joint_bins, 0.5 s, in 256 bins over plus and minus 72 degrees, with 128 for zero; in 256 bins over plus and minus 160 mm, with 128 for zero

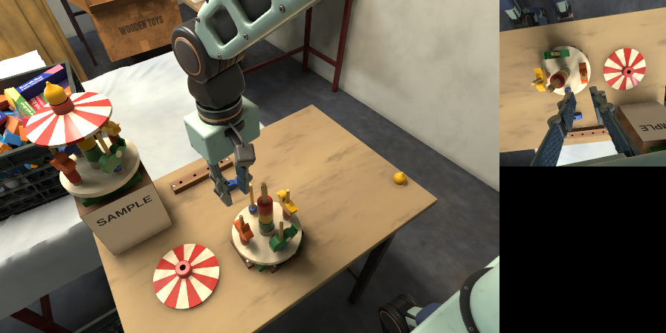R joints -48 22 -27 109 13 51 7, 434 197 202, 0 0 -100, -14 99 0, 30. Torso joints 356. Base. Camera 105 330 656, 59 -31 -75, -53 -85 -7

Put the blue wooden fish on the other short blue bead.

155 145 146 109 125 128 55 70 128 128 128 128
